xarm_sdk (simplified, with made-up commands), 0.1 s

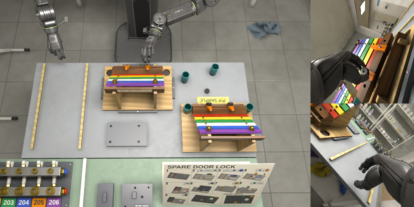R 449 -374 90, 10 0 -100, 98 20 10, 30, tips 13 18 104, 20 61 105, 5 61 106, -8 34 56, -18 33 50. L 494 47 102, 77 1 -64, -56 50 -66, 17, tips 13 -25 104, 19 -54 105, 5 -55 105, -8 -36 47, -18 -35 43. Base. Camera 1126 77 1246, -34 1 -94, 1 100 0
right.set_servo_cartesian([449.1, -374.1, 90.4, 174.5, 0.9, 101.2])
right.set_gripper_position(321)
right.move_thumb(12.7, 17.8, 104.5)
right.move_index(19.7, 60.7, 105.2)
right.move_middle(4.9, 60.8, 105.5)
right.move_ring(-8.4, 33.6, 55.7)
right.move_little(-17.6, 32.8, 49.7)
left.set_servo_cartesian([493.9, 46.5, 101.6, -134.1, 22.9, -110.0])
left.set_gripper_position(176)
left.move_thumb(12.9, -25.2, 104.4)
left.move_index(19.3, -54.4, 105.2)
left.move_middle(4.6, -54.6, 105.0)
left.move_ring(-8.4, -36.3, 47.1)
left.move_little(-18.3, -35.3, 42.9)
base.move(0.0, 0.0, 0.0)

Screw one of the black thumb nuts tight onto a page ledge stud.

right.set_servo_cartesian([449.1, -374.2, 90.3, 174.5, 0.9, 101.3])
right.set_gripper_position(319)
right.move_thumb(12.9, 17.9, 104.1)
right.move_index(19.6, 59.9, 105.2)
right.move_ring(-8.5, 33.3, 55.4)
right.move_little(-18.1, 32.8, 49.2)
left.set_servo_cartesian([494.6, 46.5, 101.1, -133.4, 22.8, -110.2])
left.set_gripper_position(22)
left.move_thumb(13.8, -40.0, 99.5)
left.move_index(18.4, -47.8, 103.2)
left.move_middle(4.6, -46.0, 101.9)
left.move_ring(-8.6, -35.6, 46.7)
left.move_little(-18.0, -35.3, 42.9)
base.move(0.1, 0.0, 0.0)
